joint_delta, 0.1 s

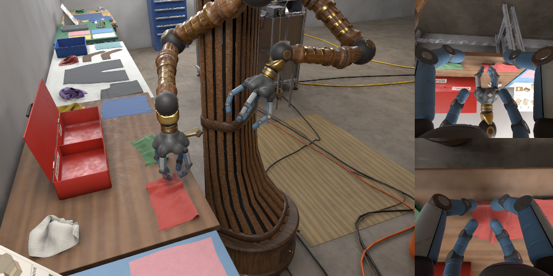R joints 13 -64 55 123 48 -78 31, -122 -542 897, 0 0 -100, 3 -100 0, 42, tips 0 -31 179, 31 0 179, 0 31 179, -31 0 179. L joints -8 53 -104 125 48 -66 -39, 57 -294 1049, -36 -45 -82, 91 1 -41, 100, tips 0 60 179, 60 0 179, 0 -59 179, -60 0 179. Torso joints 531. Base. Camera 443 -1317 1599, -41 76 -51, 89 45 -3

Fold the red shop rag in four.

R505508516505505480486506t500496500i504500500m500504500r496500500 L500500499499499501500501t500500500i500500500m500500500r500500500 T501 B500500500
